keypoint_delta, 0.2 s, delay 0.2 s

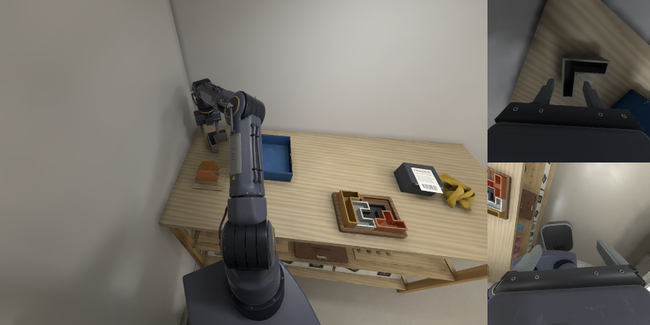R 471 306 -111, 0 100 0, 36 0 -93, 110. L -161 613 705, 0 100 0, 94 0 34, 57. Base. Head 69 50. Camera 1569, 0 77 64, 100 0 0

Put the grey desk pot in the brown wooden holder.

R500500500 L500521500492500498508500502 B500500500
